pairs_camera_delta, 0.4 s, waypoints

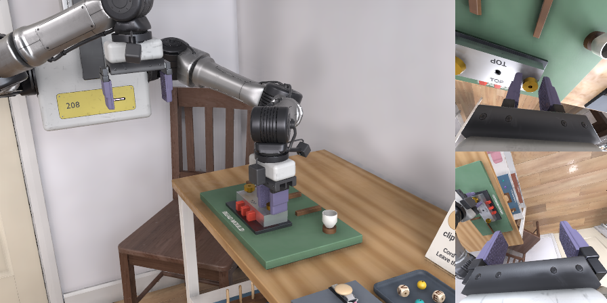R -162 -99 913, 5 94 33, -93 16 -33, 94. L 94 109 1050, 5 94 33, 52 26 -81, 32. Camera 527, -5 -94 -33

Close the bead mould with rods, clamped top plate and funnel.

R: position x=+0 y=+0 z=+0 | L: position x=+0 y=+1 z=+1 rotation rx=-1.1 ry=-23.0 rz=-8.0 grip=-19
